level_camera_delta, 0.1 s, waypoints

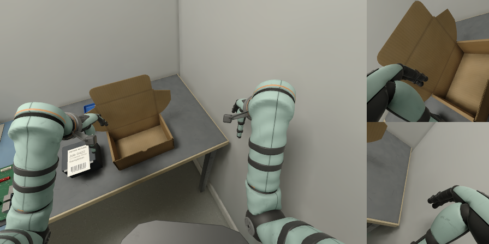R 168 409 334, 0 100 0, 7 0 100, 81, tips 13 -10 103, 18 89 104, 3 90 105. L -262 429 295, 0 100 0, -1 0 -100, 81, tips 13 10 103, 18 -89 104, 3 -90 105. Base. Camera 656, 0 77 63, 100 0 0

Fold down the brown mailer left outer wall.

R500500501 L496518506500485500500 B500500500
